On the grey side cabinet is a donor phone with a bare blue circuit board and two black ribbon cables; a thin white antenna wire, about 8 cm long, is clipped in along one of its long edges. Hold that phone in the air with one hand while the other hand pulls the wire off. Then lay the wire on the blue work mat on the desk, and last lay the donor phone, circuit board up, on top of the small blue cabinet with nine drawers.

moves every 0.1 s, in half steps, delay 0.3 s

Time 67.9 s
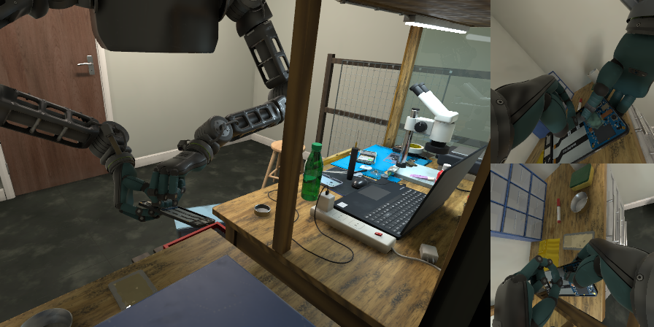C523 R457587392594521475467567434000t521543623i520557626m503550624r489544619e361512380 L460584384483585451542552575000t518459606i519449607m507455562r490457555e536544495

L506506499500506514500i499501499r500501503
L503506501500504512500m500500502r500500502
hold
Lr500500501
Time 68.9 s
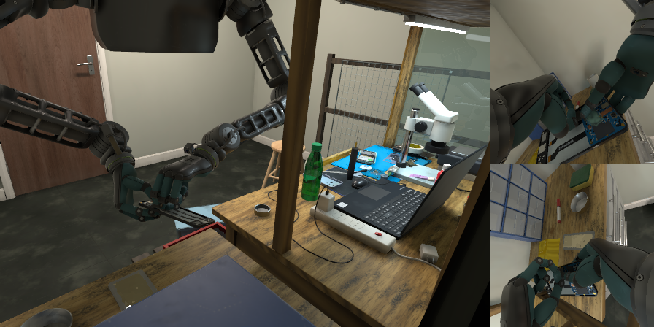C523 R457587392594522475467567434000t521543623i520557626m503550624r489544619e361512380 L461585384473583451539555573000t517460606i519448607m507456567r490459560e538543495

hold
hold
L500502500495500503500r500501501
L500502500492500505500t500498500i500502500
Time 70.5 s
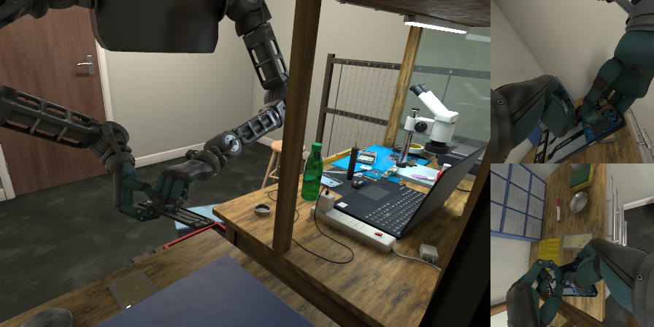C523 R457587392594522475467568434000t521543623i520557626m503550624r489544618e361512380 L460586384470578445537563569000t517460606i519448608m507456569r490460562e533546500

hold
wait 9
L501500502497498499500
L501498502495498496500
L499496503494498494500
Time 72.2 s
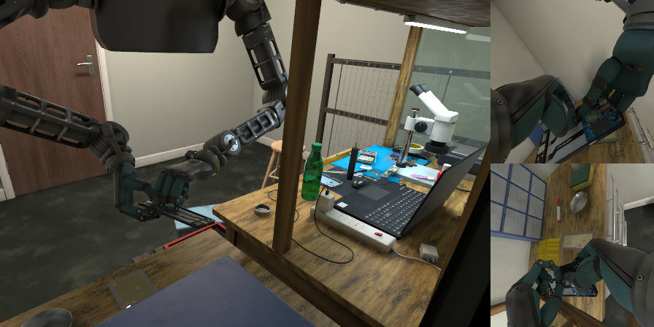C523 R457587392594522475467568434000t521543623i520557626m503550624r489544618e361512380 L461585384472577443537564567000t517459606i519448608m507456569r490460562e531547502

L499494503494496494500i501506496r500499499
L501496502t501496498i500504498m500500497r500500497
L500498500499500498500t500498499i499502499r500500497
L502500499t500499499i500502499r500500499
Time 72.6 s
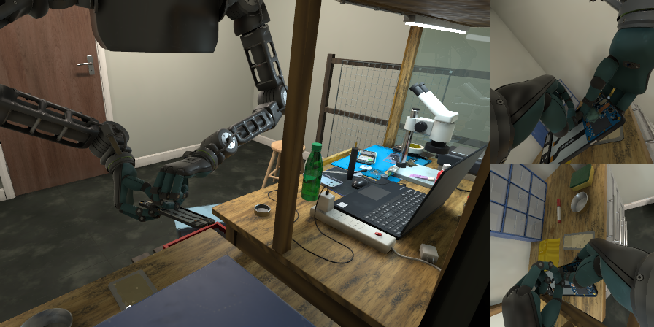C523 R457587392594521475467567434000t521543623i520557626m503550624r489544618e361512380 L461584384478575438539565565000t517459606i520448608m507456569r490459561e527549506

Lm499500500r500500501
Lm500500501
Lm500500501r500500501
L499500498501500502500
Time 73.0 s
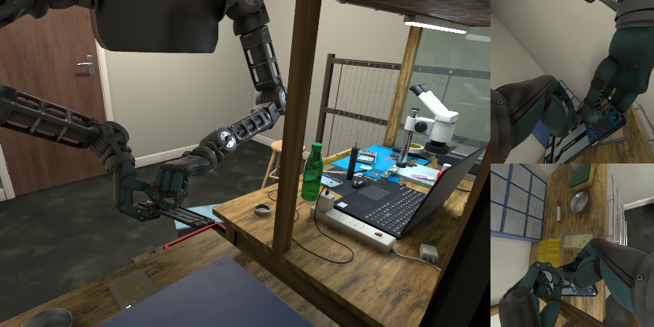C523 R457587392594521475467567434000t521543623i520557626m503550624r489544618e361512380 L461583384479575437539566564000t517460606i519448608m507456567r490459559e526550507

L499502498505502504500m500500501
L498502497509504506500
L502502496510504508500
L501504497507504507500
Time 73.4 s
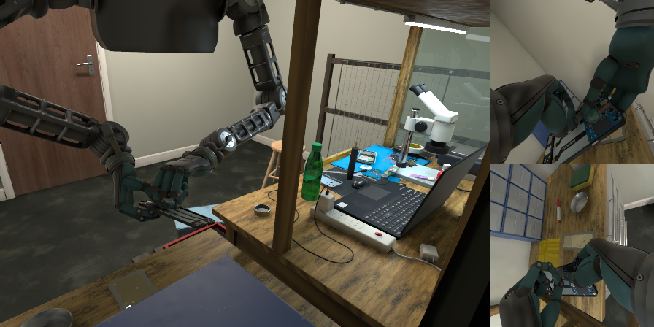C523 R457587392594522475467567434000t521543623i520557626m503550624r489544618e361512380 L461584384479575437539565565000t517460606i520448608m507456567r490458560e526550507

L499504498507504507500
L499502498506504506500
L502500496505502504500
L499502498505502504500
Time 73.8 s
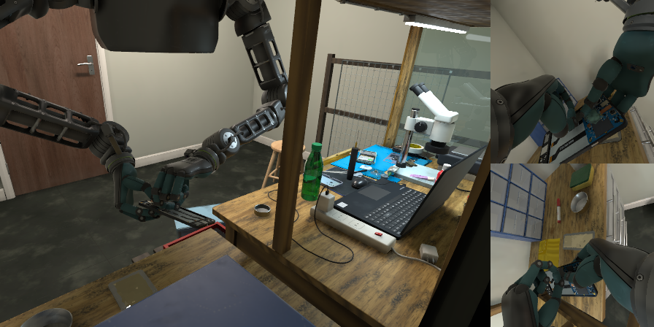C523 R457587392594521475467567434000t521543623i520557626m503550624r489544618e361512380 L461585384473577442538563567000t517460606i520448608m507456568r490458560e531548503

hold
Li500501499
hold
hold
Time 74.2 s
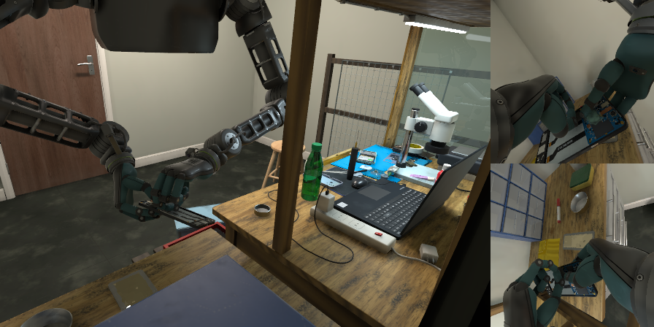C523 R457587392594522475467567434000t521543623i520557626m503550624r489544618e361513380 L460585384470578446537562569000t517460606i520448608m507456568r490458560e534546500

L500500500503500498500r500500501
L501500502507500496500t501501500i500498500m500500502r500501503
L501500502507500496500t500503500i499496500m500501505r500501505
L502500503507500496500t500503500i499495500r500501505
L500502504m500501503
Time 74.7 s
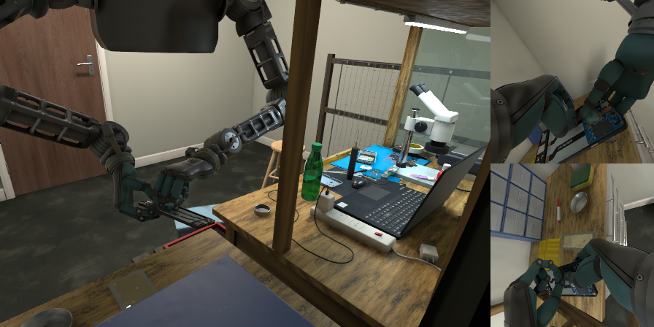C523 R457587392594522475467567434000t521543623i520557626m503550624r489544618e361512380 L460585384470580447537560570000t517460606i519448608m507456568r490459561e535545499

Lm500500502
hold
hold
hold
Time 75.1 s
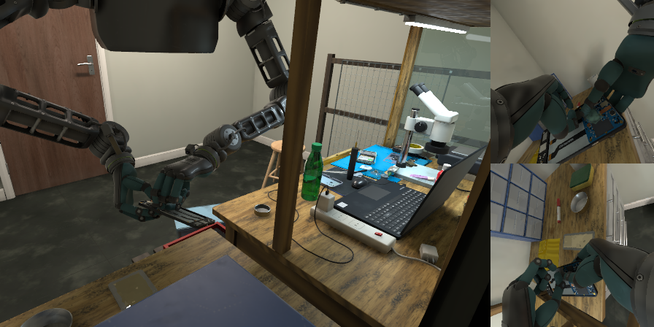C523 R457587392594521475467567434000t521543623i520557626m503550624r489544618e361512380 L461585384472582450539557572000t517463606i519443608m507457573r490460566e537544497

L500502500
L498506501
hold
hold
L500500500
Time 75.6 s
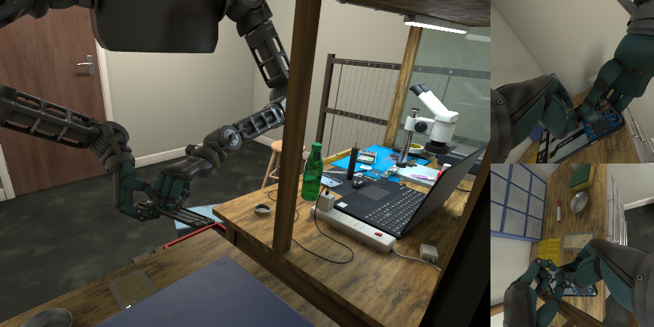C523 R457587392594522475467567434000t521543623i520557626m503550624r489544618e361512380 L461586385472582450539557572000t517463606i518443608m507457574r490460566e537544497

hold
hold
L501502502
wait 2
Li500501500
hold
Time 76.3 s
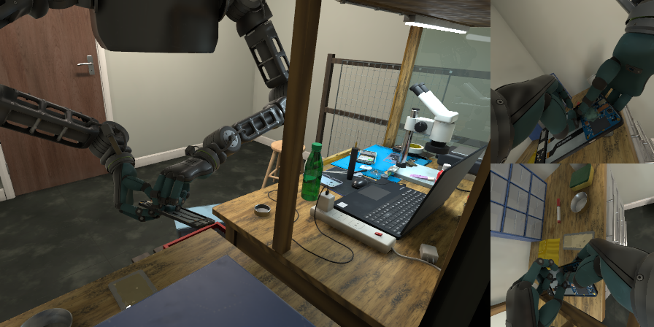C523 R457587392594522475467568434000t521543623i520557626m503550624r489544618e361512380 L461586385472582450539557572000t517463606i518442608m507457574r490460566e537544497

Lt500499500i500502500
hold
L499498498503500498500
L498498497505500497500
L500496496505500497500i500502499e515486479
L499498498505500497500e513488483
hold
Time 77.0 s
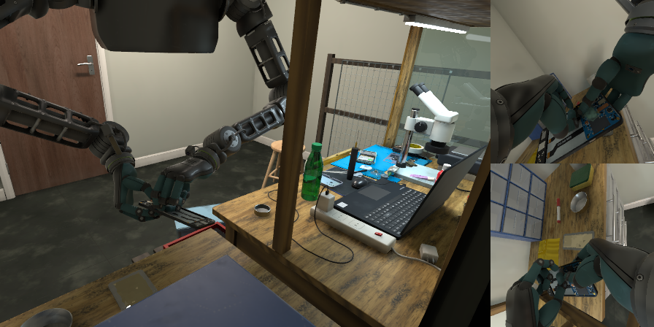C523 R457587392594522475467568434000t521543623i520557626m503550624r489544618e361513380 L461586385473583451539556573000t517462606i518443608m507457574r490460566e537544497

L501502502i500499500
hold
L500502500
L499502498
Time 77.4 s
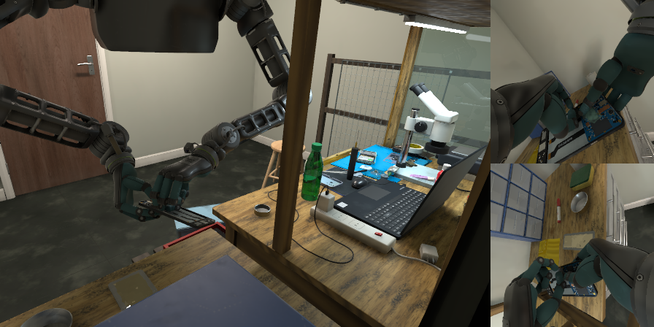C523 R457587392594521475467568434000t521543623i520557626m503550624r489544618e361512380 L461586385475585453540553575000t517462606i519444608m507457574r490460566e539542494

hold
L500502500
Li500500501
hold
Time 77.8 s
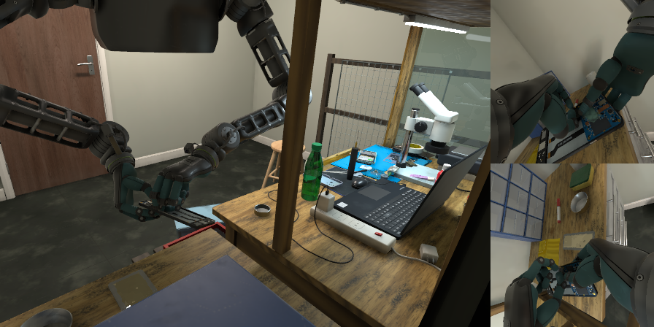C523 R457587392594522475467568434000t521543623i520557626m503550624r489544618e361512380 L461586385475585453540553575000t517462606i519443607m507457574r490460566e539542494

hold
L500500500
L500498500
L499496498
L498498497
Li499500500
L499502498i499499500
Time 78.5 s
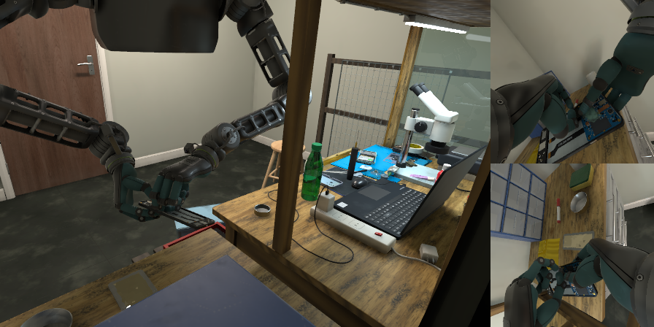C523 R457587392594522475467568434000t521543623i520557626m503550624r489544618e361512380 L461586385475585453540553575000t517462606i519444608m507457574r490460566e539542494

Li500499500
L502502499
hold
hold
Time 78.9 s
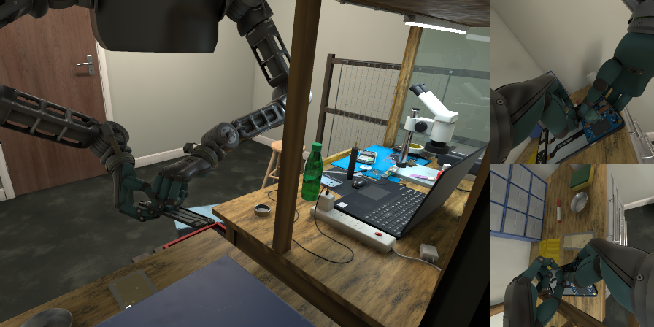C523 R457587392594521475467568434000t521543623i520557626m503550624r489544618e361512380 L460586384475585453540553575000t517462606i518443608m507457574r490460566e539542494

hold
L500498500
hold
L500498500
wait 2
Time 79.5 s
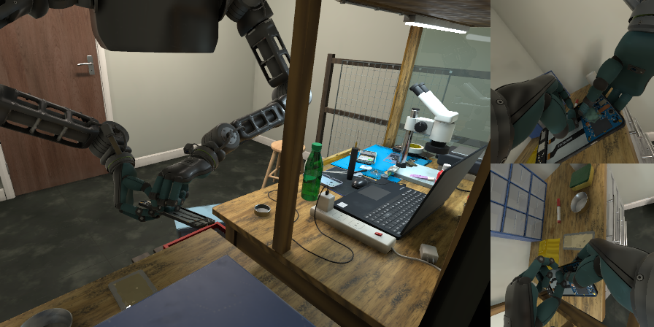C523 R457587392594522475467567434000t521543623i520557626m503550624r489544618e361512380 L461586384475585453540553575000t517462606i519443608m507457574r490460566e539542494

hold
L501500502
hold
L502500503
hold
L501502502
hold
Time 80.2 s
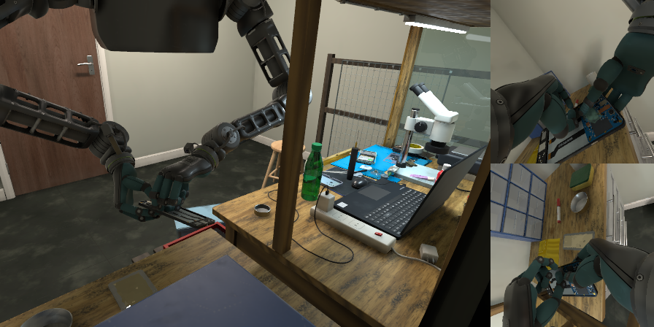C523 R457587392594522475467567434000t521543623i520557626m503550624r489544618e361512380 L461586384475585453540553575000t517462606i519443608m507457574r490460566e539542494

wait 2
L499500498i500501499
L499498498
hold
L500500500
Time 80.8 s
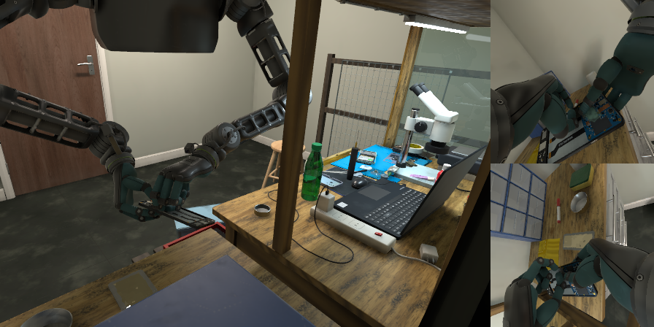C523 R457587392594522475467568434000t521543623i520557626m503550624r489544618e361512380 L461586385475585453540553575000t517462606i519443608m507457574r490460566e539542494

hold
L500502500
Li500500501
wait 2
Lt500502500i499497500
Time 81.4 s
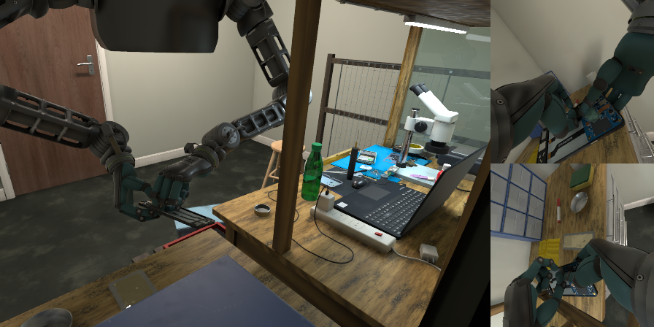C523 R457587392594522475467568434000t521543623i520557626m503550624r489544618e361512380 L461586385475585453540553575000t517462606i519443607m507457574r490460566e539542494

hold
hold
hold
hold
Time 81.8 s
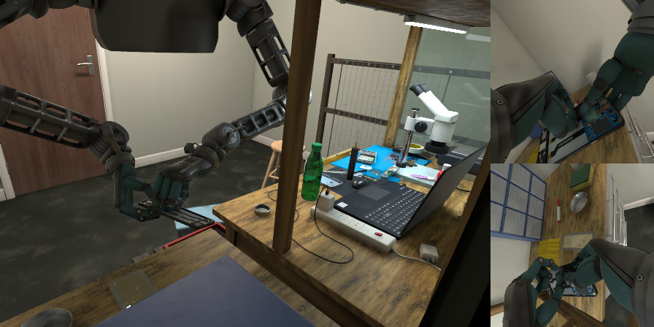C523 R457587392594522475467568434000t521543623i520557626m503550624r489544618e361512380 L461586385475585453540553575000t517462606i519443608m507457574r490460566e539542494

hold
hold
L498498501
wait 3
L501500497
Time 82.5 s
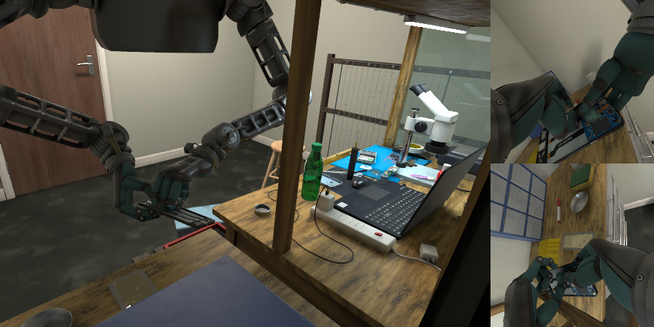C523 R457587392594521475467567434000t521543623i520557626m503550624r489544618e361512380 L461586385475585453540553575000t517464606i518440608m507457574r490460566e539542494

hold
L499500498
hold
hold
hold
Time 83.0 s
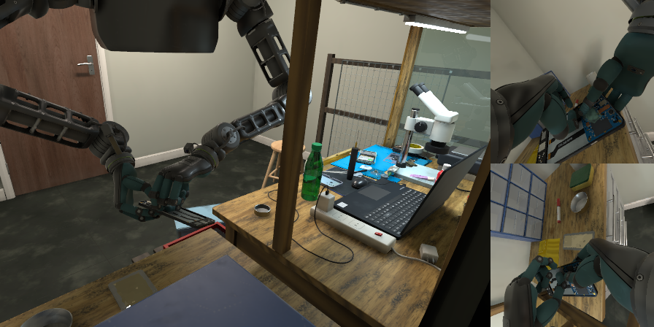C523 R457587392594522475467567434000t521543623i520557626m503550624r489544618e361512380 L461586384475585453540553575000t517464606i518440608m507457574r490460566e539542494

Lt500495500i500504500
hold
Li500504500
Lt500497500i500504500
Li500499500
Lt501500499i501502498m500500499r500500499
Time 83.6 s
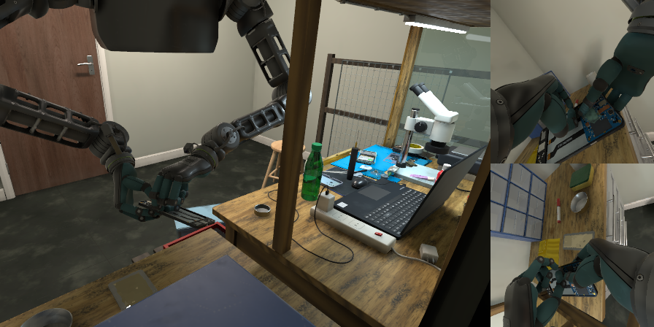C523 R457587392594522475467567434000t521543623i520557626m503550624r489544618e361512380 L461586384475585453540553575000t517460606i518443608m507457574r490460566e539542494

L500500500t501496497i501505496m500500497r500500497
Lt501491494i502511494
Lt501493496i502509496m500500497r500500497
Lt500498499i500503499m500500497r500500497
Lt500501500i499500501m500500497r500500497
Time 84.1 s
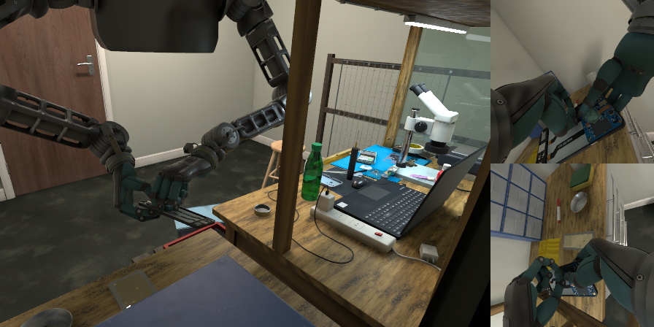C523 R457587392594522475467568434000t521543623i520557626m503550624r489544618e361512380 L461586384475585453540553575000t518458605i519445607m507457573r490460565e539542494

Lm500500497r500500497
Lr500499498
Lm500499499r500499500
Lt500499499
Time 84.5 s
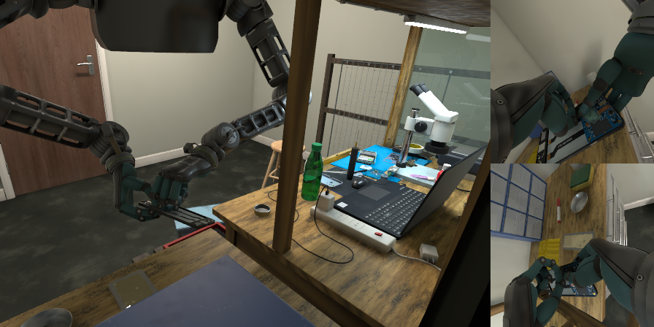C523 R457587392594522475467567434000t521543623i520557626m503550624r489544618e361512380 L460586384475585453540553575000t518458606i519447607m507457569r490460561e539542494

Lm500500501
Lt500501500i500498500m499500502r500500503
Lt500503501i500497501r500501505
Li499496501m500500502r500501505
Lm500500502
Li499497501m500500502
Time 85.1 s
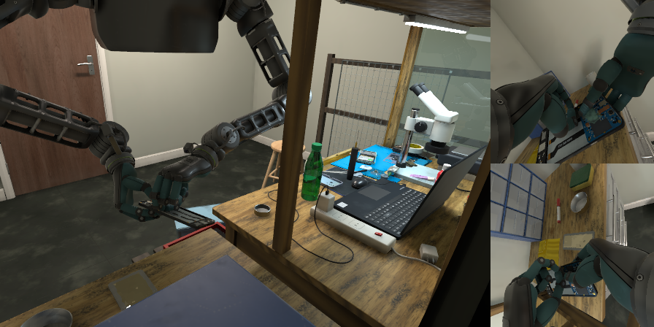C523 R457587392594522475467568434000t521543623i520557626m503550624r489544618e361512380 L461586384475585453540553575000t517460605i519446607m506456569r490459562e539542494

Lm500500502r500500501
Lm500500502
L499500498i500501500m500500502
Lm500500502
Lm500500502
hold
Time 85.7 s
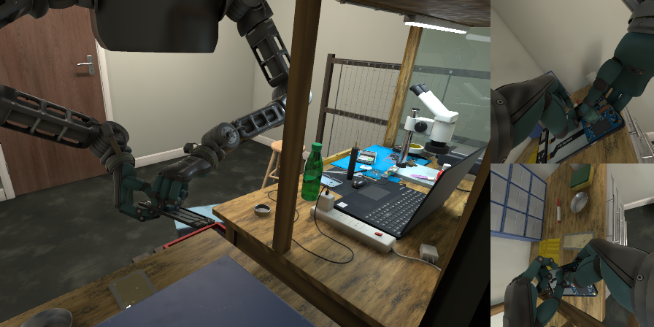C523 R457587392594521475467568434000t521543623i520557626m503550624r489544618e361512380 L461586384475585453540553575000t517462606i518442608m506456572r490460566e539542494

hold
L499500498
hold
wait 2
L501498502
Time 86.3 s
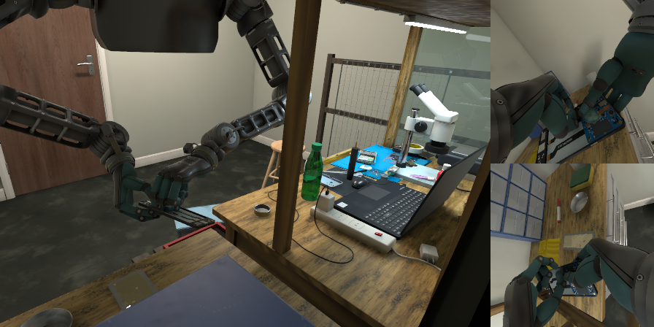C523 R457587392594522475467567434000t521543623i520557626m503550624r489544618e361512380 L460586384475585453540553575000t517462606i518443608m506456574r490460566e539542493

hold
L501498502
L501500502
hold
L501502502
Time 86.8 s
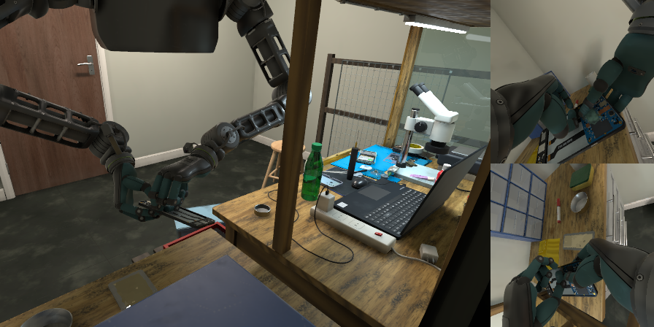C523 R457587392594522475467567434000t521543623i520557626m503550624r489544618e361512380 L460586384475585453540553575000t517462606i518443608m506456574r490460566e539542494

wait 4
L501500502
hold
L500502500
hold
L499502498
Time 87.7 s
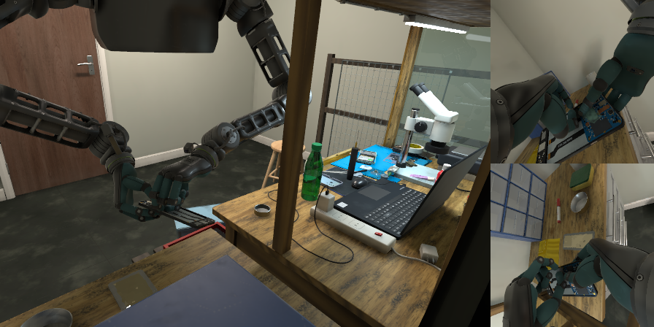C523 R457587392594522475467567434000t521543623i520557626m503550624r489544618e361512380 L461586385475585453540553575000t517462606i518443608m506456574r490460566e539542494

Li500500499
L499500498
L499500498
hold
hold
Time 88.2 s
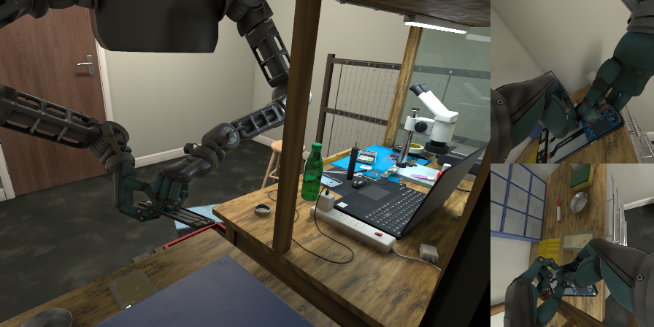C523 R457587392594522475467568434000t521543623i520557626m503550624r489544618e361512380 L461586385475585453540553575000t517462606i518443608m506456574r490460566e539542494

hold
Lt500496500i500504500
hold
Lt500496500i500499500
Lt500500499i500500499
Lt501497497i501504497m500500498r500500498
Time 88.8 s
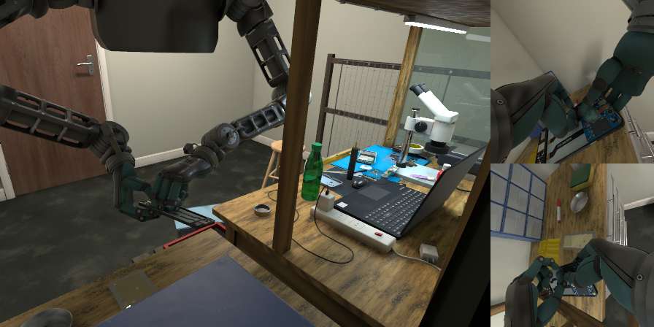C523 R457587392594522475467568434000t521543623i520557626m503550624r489544618e361512380 L460586384475585453540553575000t517460606i519444608m506456574r490460566e539542494

L499500498t501493495i502510495m500500497r500500497
Lt501490494i502512494m500500497r500500497
L499500498m500500497r500500497
Lm500500497r500500497
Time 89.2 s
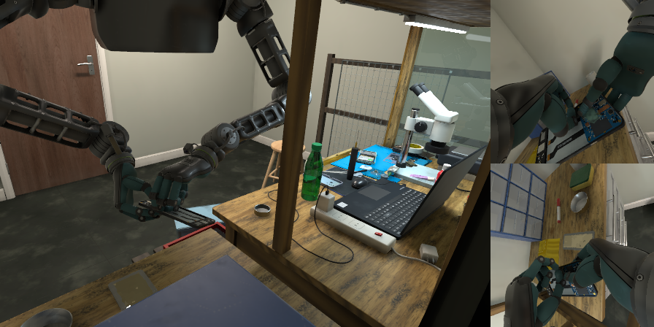C523 R457587392594522475467568434000t521543623i520557626m503550624r489544618e361512380 L460586384475585453540553575000t518458605i519444607m506456573r490460565e539542494

Lt501492495i499511494m500500497r500500497
Lt501491495m500500497r500500497
Lm500500497r500499497
Lm500500497r500499497
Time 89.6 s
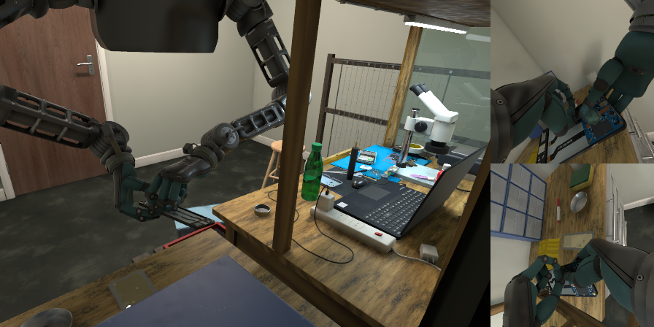C523 R457587392594522475467568434000t521543623i520557626m503550624r489544618e361513380 L460586384475585453540553575000t518457605i523447607m506456569r490460561e539542493

Lm500500497
Lm500500497r500499498
L503500501498500501500m500499498
L503498501496498498500r500499499
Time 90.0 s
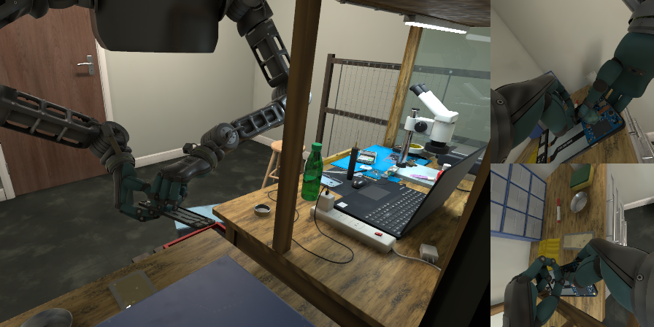C523 R457587392594522475467568434000t521543623i520557626m503550624r489544618e361512380 L460586384475585453540553575000t517457605i520447607m506456566r490459557e539542493

Rm502492496r500497498 L501496502495498496500r500499500
L499496503494498494500t503490494
L501496502494498494500r500499500
Rm501492496r501495497 L500496500498498497500i502510494
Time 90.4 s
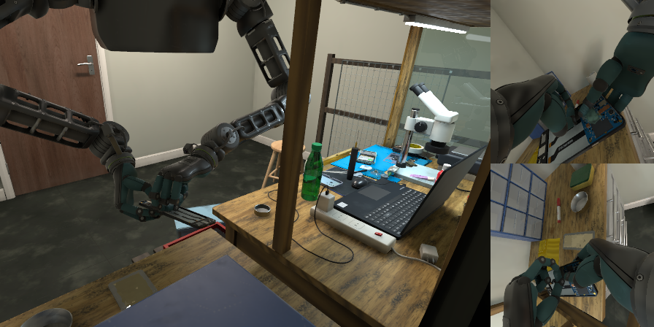C523 R457587392595522475467568434000t521543623i520557626m503550624r489544618e362512380 L461586384476584452540554574000t517457605i520447607m506455563r490458556e538542494

hold
hold
L498500501t503490494
Rr500496498 L498500501501500502500t503491495i502509494r500501501
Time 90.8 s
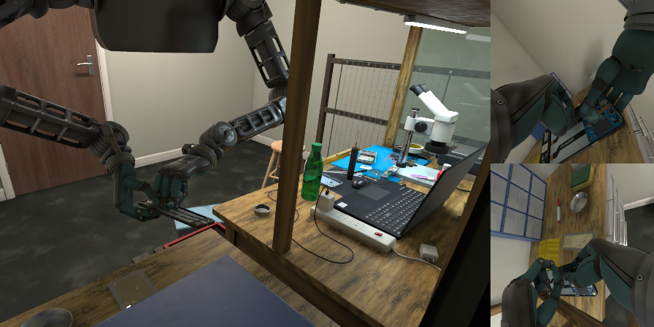C523 R457587392594522475467567434000t521543623i520557626m504551625r489544618e361512380 L461585384479584450541554573000t516457605i519447607m506455563r490457556e537544496

L500500500503502505500t502497498i501504497m500501505r500502504
L501500497506504506500t501504500i500498500m500501509r500501505
Rr502494496 L502500496506502506500t501507501i500495501m500501506r500502507
L501502497505502504500m500500503r500502507
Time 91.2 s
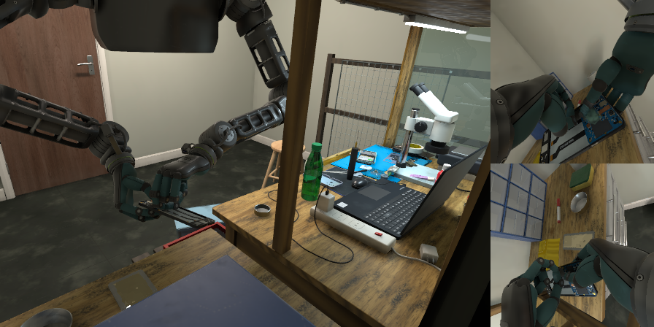C523 R457587392594522475467567434000t521543623i520557626m504551625r488544618e361512380 L460585384478584450541554573000t516457605i519447607m506455563r490457556e537544496

L498504501t500503501i499497500m500500502r500501505
Rr500498498 Lm500500504
L499502498
L499504498
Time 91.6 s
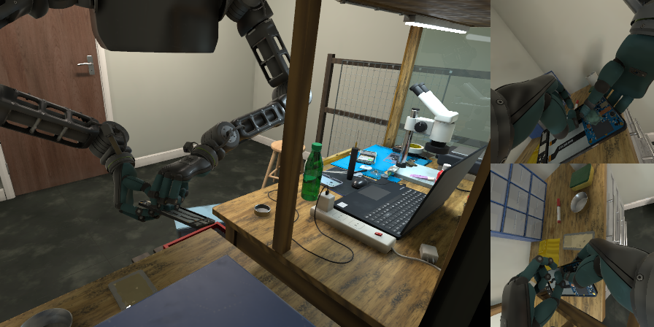C523 R457587392594522475467567434000t521543623i520557626m504551625r489544618e361512380 L460586384474585454540553575000t517463606i519443608m507456570r490460565e539542494

Li500501500
hold
hold
L500498500t500499500
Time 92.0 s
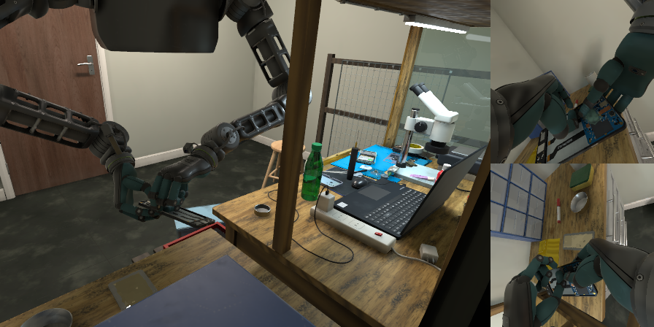C523 R457587392594522475467567434000t521543623i520557626m504551625r489545618e361512380 L460586384474585454540553575000t517463606i518442608m507457574r490460566e539542493

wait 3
Lt500496500i501504500
hold
Li500504500
Lt500501499i500500499
